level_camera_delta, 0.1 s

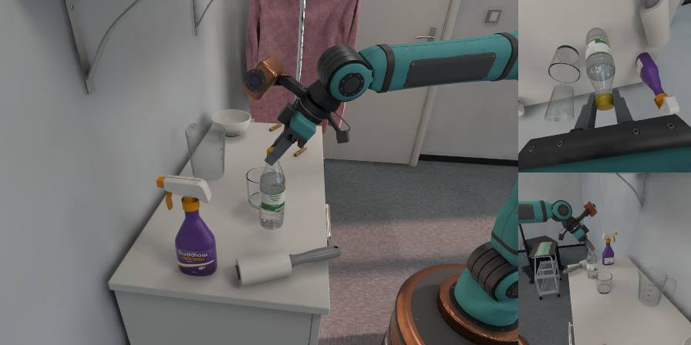R 30 348 671, -57 82 9, -14 1 -99, 28. Camera 1413, 0 51 86, 100 0 0

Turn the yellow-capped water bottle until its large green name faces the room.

R500498499499474500496
